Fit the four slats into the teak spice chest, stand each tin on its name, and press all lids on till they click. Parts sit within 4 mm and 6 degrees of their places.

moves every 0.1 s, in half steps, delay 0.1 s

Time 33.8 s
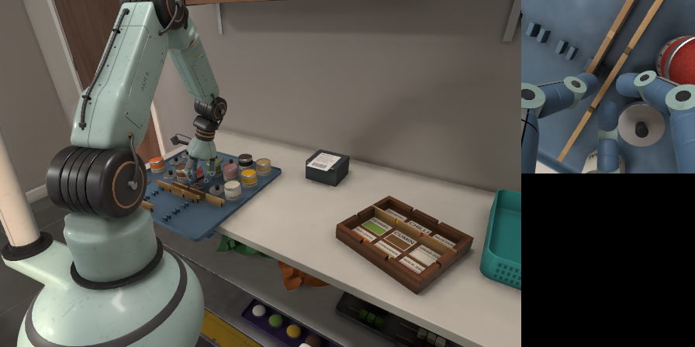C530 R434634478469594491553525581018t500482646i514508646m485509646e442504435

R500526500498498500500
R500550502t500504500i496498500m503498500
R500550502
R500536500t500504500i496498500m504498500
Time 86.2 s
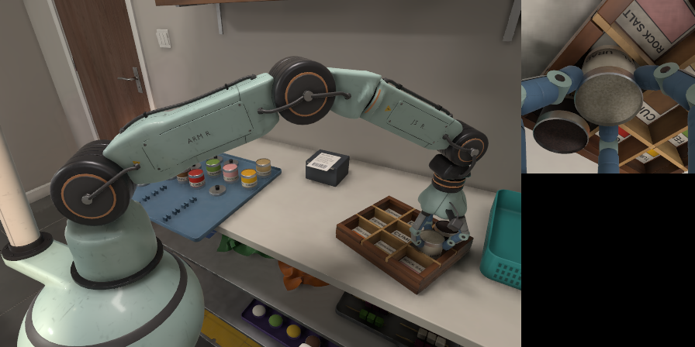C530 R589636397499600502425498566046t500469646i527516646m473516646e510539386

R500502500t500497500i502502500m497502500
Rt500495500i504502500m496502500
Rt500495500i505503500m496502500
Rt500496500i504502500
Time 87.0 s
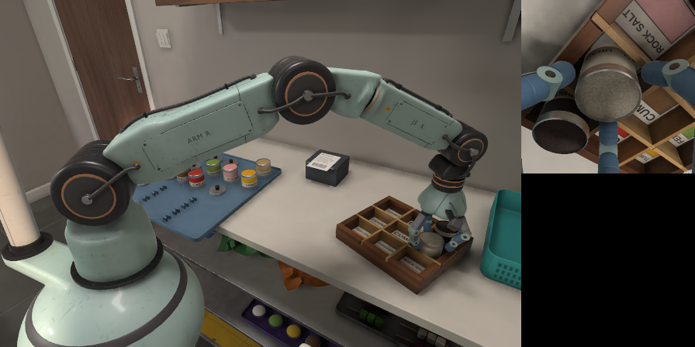C530 R589634397499600502425499566060t500462646i533519646m467519646e510537386

R439470550
R423486565500502500500
R421494567i501500500
R419498568500502500500
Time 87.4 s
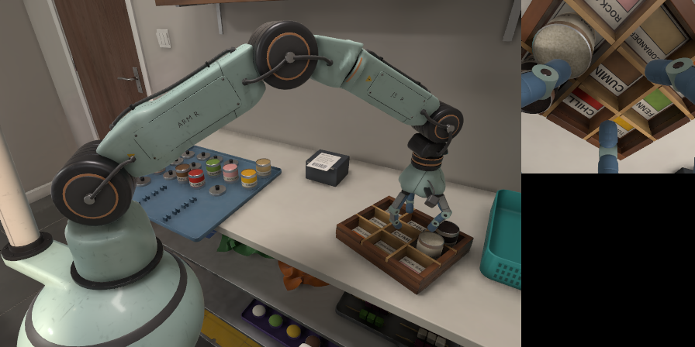C530 R578626406500600502425499567067t500458646i536521646m464521646e502523391

R419500568500504502500
R417500568
R417500568500502502500
R419500568500502500500
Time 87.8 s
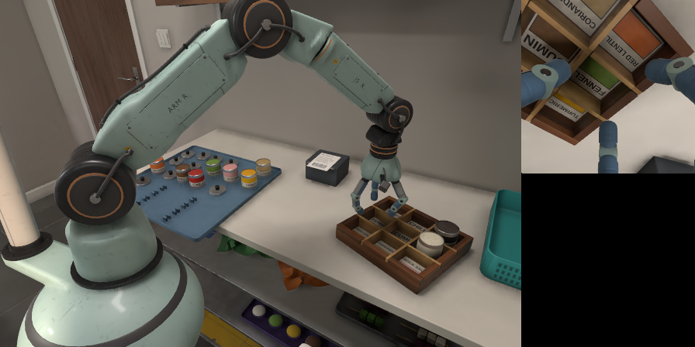C530 R560626421500600501427499568068t500458646i536521646m464521646e492512399

R419500566500504500500
R419500568
R419500568500502502500
R419500568500504502500
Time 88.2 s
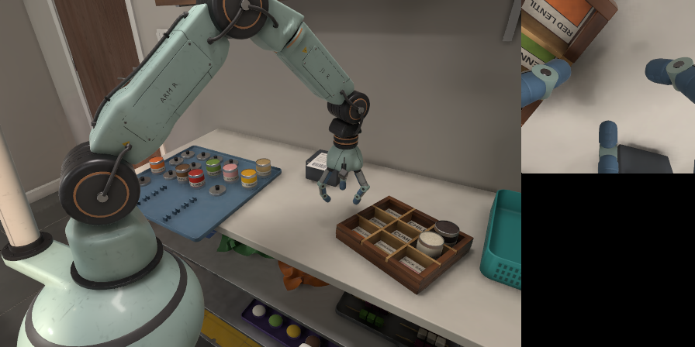C530 R542626436501600501428500570068t500458646i536521646m464521646e482506406

R419500566
R419500566502502502500
R419500568502502502500
R419500568500504500500
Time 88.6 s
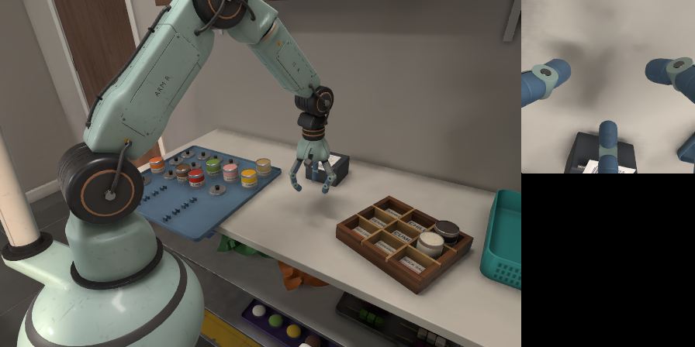C530 R524626451500600501430500571068t500458646i536521646m464521646e473503413

R417500568500504500500
R419500568
R419500566500502502500
R419500566500504502500
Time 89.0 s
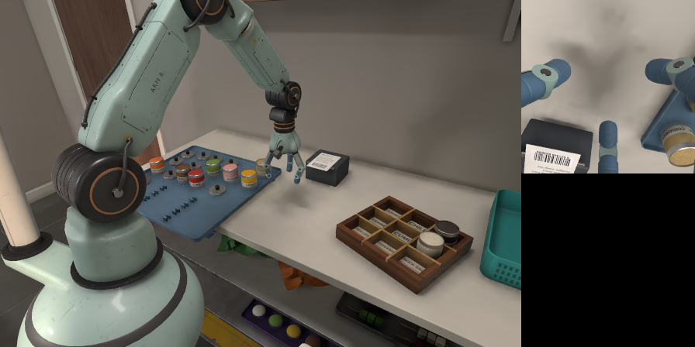C530 R505626466501600500432500573068t500458646i536521646m464521646e464501420

R419502568
R419502568502502502500
R419502566502504502500
R419502566
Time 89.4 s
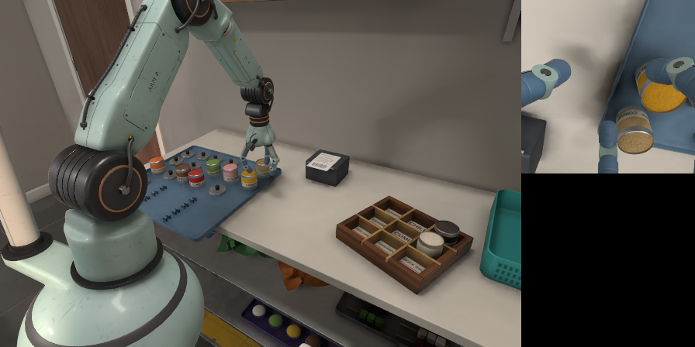C530 R488626481500600500433500574068t500458646i536521646m464521646e456502427

R419502568500502500500
R421504567
R423506563
R439508550
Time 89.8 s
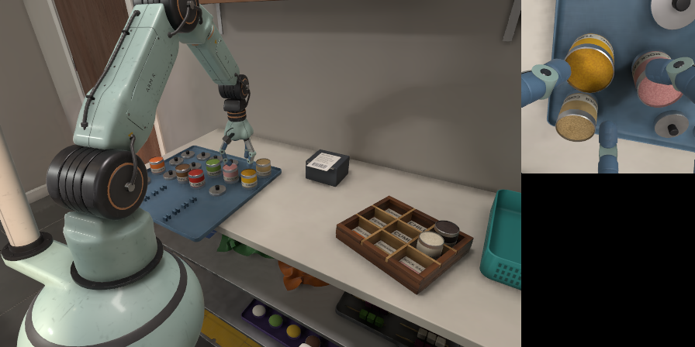C530 R470626495500600499435501576068t500458646i536521646m464521646e447506434

R454510536
R476506520502502502500
hold
hold
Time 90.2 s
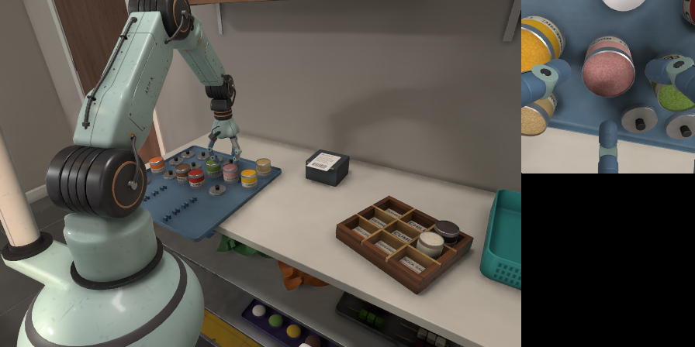C530 R460628504500600500435500576068t500458646i536521646m464521646e443509439

R502500500
R500504500
R500526500t500508499i490494498m510494498
R500548498500498498500t500504500i496498500m504498500
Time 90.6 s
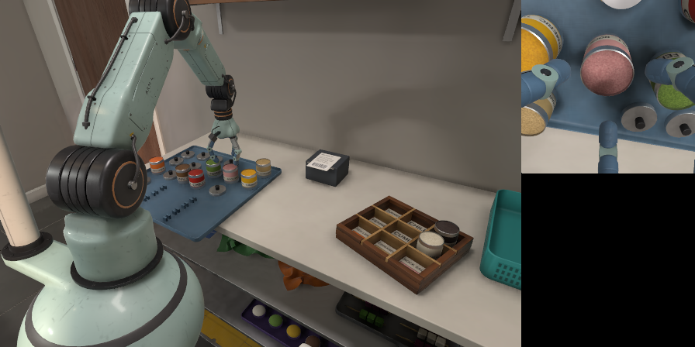C530 R460629504500600500435500576068t500458646i536521646m464521646e443509439

R502550498t500504501i496498501m504498501
R500538500500500500500t500503501i498499501m502499501
R500520500t500504500i497498500m503498500
R500506500t500505500i496497500m504497500
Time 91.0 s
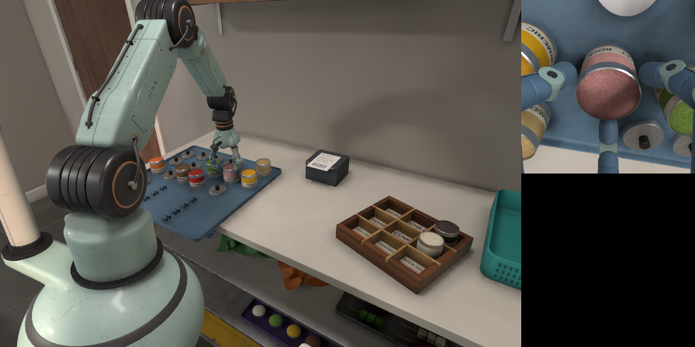C530 R460638504500600500435500576056t500464647i531518647m469518647e444514443

Rt500505500i496498500m504497500
Rt500501500i499500500m501500500
R500496500t500512496i485491494m515492494
R500476500t500523490i472483485m528484485
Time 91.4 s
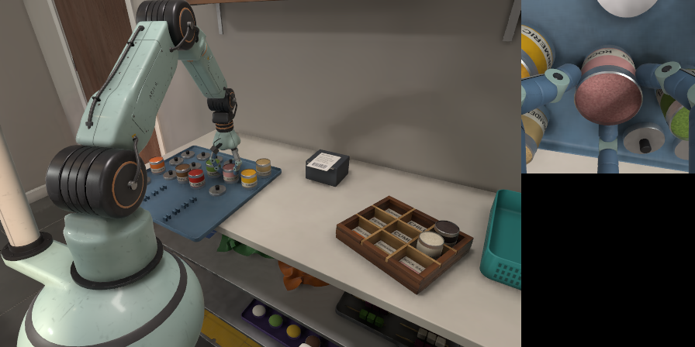C530 R460639504500600500435500576050t500467647i529517647m471517647e444515443

R502450498t500530485i464479477m536479477
R509424489t500529486i465479478m535480478
R520412476t500528487m534480479
R545434456500498500500
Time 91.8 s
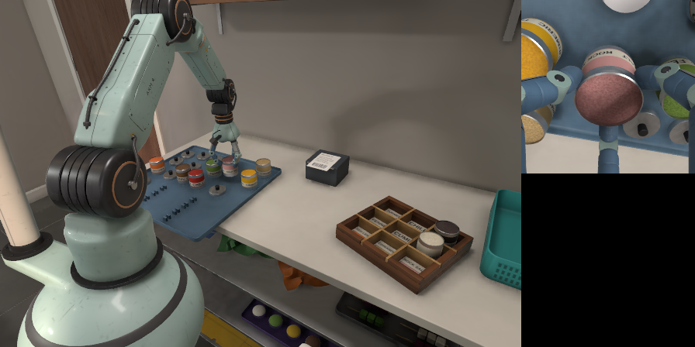C530 R461629503500600500435500576046t500469646i527516646m473516645e443509439

R567466436m534479479
R576488425498496500500
R578496423
R576500421498498500500
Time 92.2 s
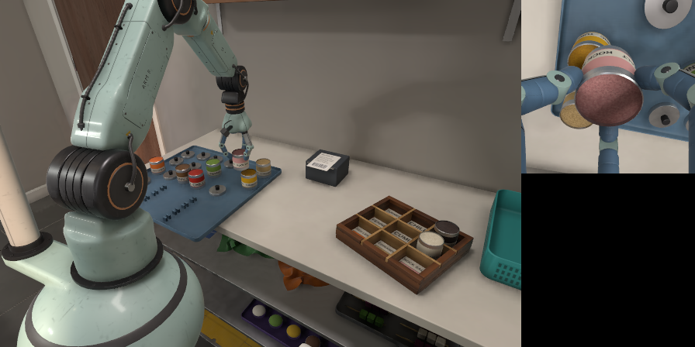C530 R473619490500600500434500575046t500469646i527516646m473516645e448500428

R576500421500498500500
R578498421500496500500
R578500421
R578500423498498498500
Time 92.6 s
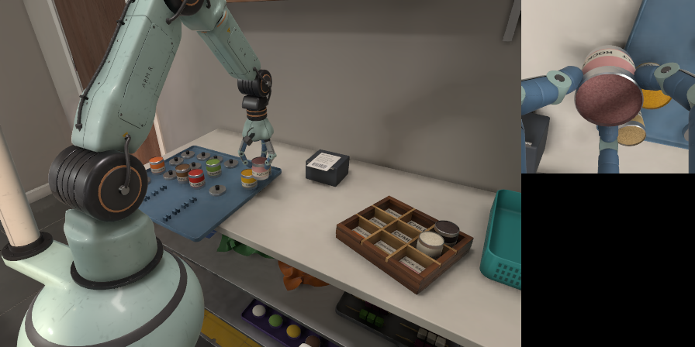C530 R490619473499600501432499573046t500469646i527516646m473516645e455496420

R578500421498496498500
R578500421
R578500421498498500500
R578500421498496500500
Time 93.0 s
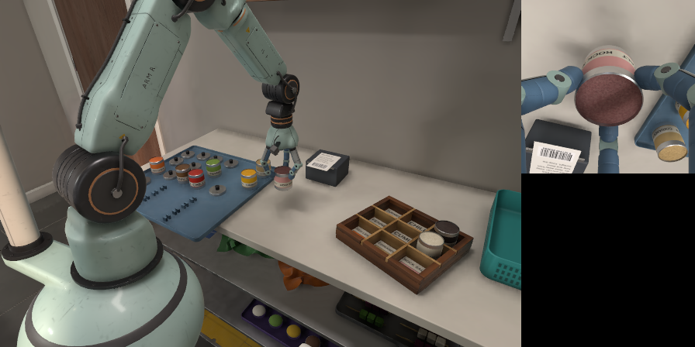C530 R507619456500600501430499572046t500469646i527516646m473516645e462495413

R576498423
R576498423498498498500
R578500421498498498500
R578500421500496498500
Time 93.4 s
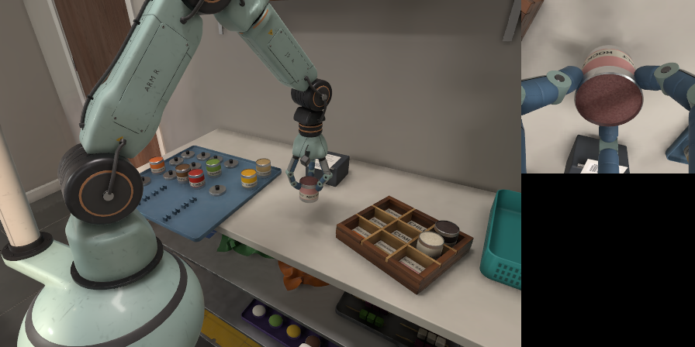C530 R524619438499600500429500570046t500469646i527516646m473516645e470496406

R578500421
R578500421498498500500
R578500421498496500500
R576502423
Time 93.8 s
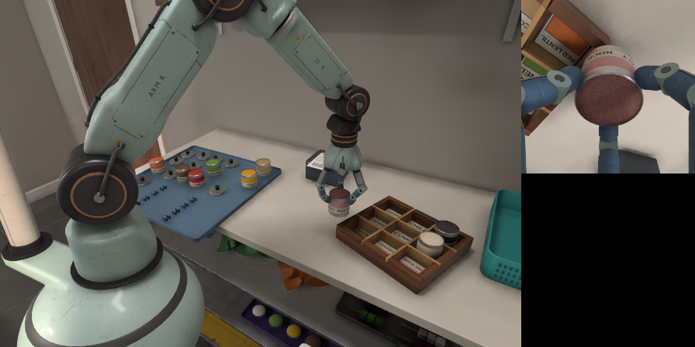C530 R542619421499600500427499568046t500469646i527516646m473516645e480500398

R576504421
R576506423498498498500
R576506423498496498500
R574512425
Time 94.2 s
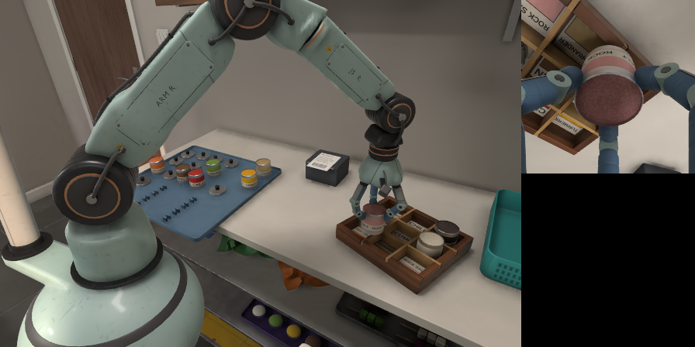C530 R559620404499600500426500567046t500469646i527516646m473516645e490506391

R569516430
R551524449500500500500
R533526467
R516518485
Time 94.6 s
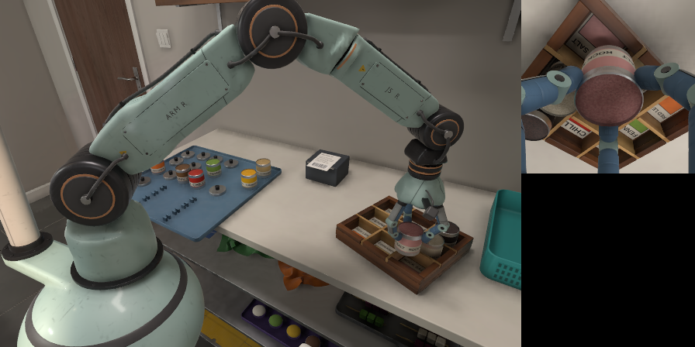C530 R573624389499600500425499566046t500469646i527516646m473516645e499516383

hold
hold
R500498500
R500502500
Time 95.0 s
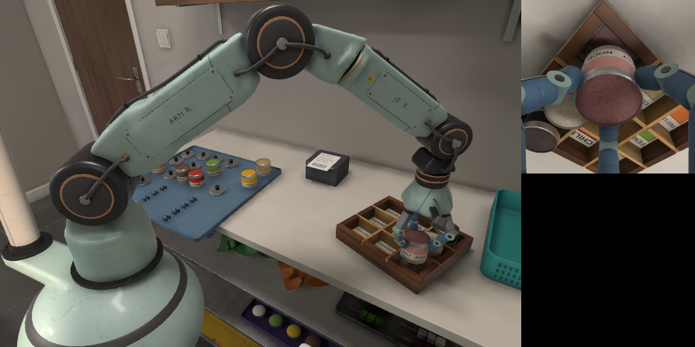C530 R575626387499600500425500566046t500469646i527516646m473516645e501519382

R502512500502500498500
R502526500
R500534500
R500536500m535480479
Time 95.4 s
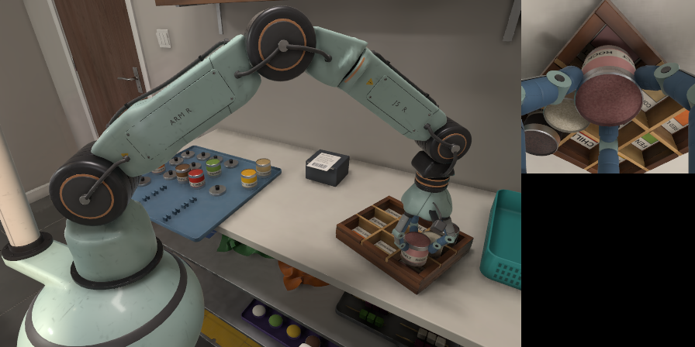C530 R575629387500600501425500566046t500469646i527516646m473516645e502520382

R500530500
R500522500t500521492i473483486m527485487
R500512500t500507498i490494497m510494497
R500506500t500499500i501500500m499500500
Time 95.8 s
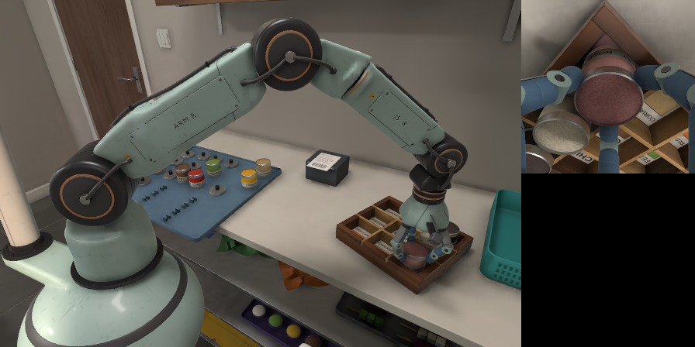C530 R575636387500600501425500566046t500469646i527516646m473516646e504523382

Rt500497500i502502500m497501500
Rt500496500i503502500m496502500
hold
Ri502501500
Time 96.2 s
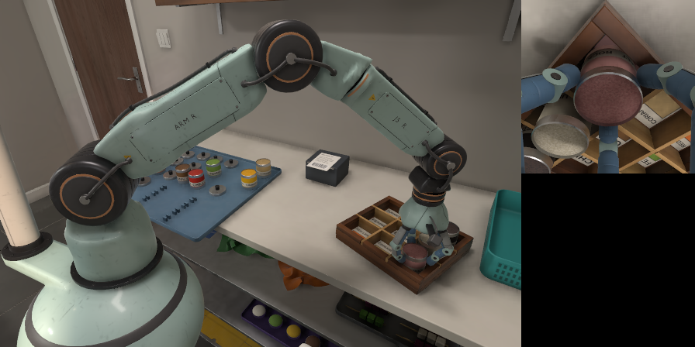C530 R575637387500600501425500566053t500466646i529518646m470517646e504524382

R500494500t500498500i502501500m498501500
R498466502i502501500
R491442507t500495500i505502500m495502500
R465446527
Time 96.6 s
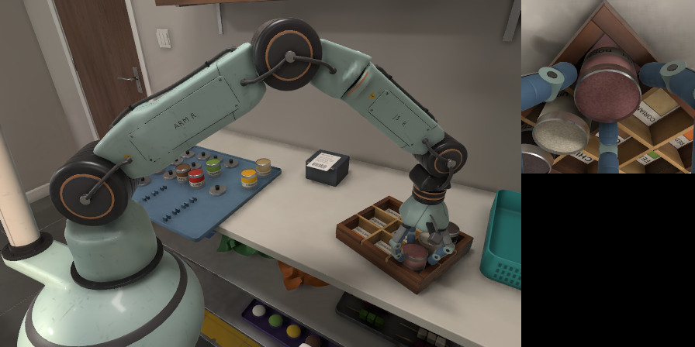C530 R575632388500600501425500566059t500463646i532519646m468519646e502519383

R437466548m497502501
R420484560500498502500t500498501
R415496564
R415500564
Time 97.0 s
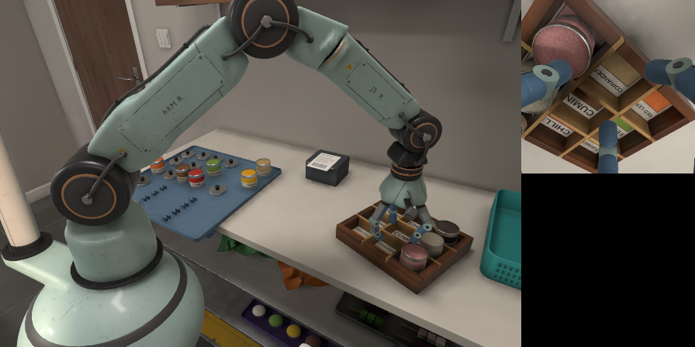C530 R563626396500600501425500566067t500459646i536521646m464521647e494510387

R415500566
R413500566
R413500564500498500500
R415500564
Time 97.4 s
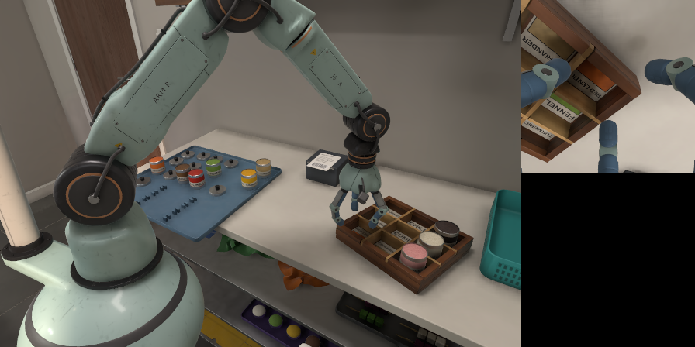C530 R544626411500600500424500565067t500458647i536521646m464521647e484502395

R415500564502498502500
R415500566
R415500566
R415500564500498502500
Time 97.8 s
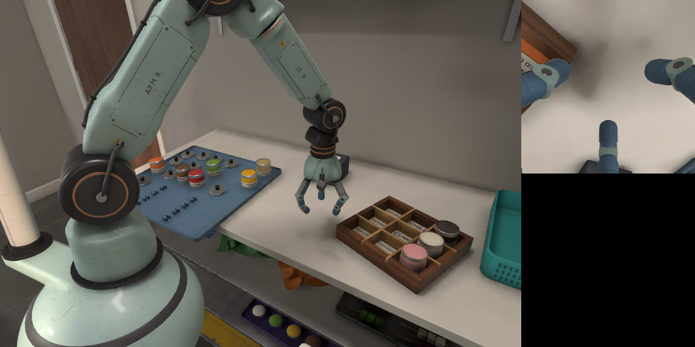C530 R525626425500600501423500564067t500458647i536521646m464521647e474496401

R415500564
R415500564
R415500566
R413500564
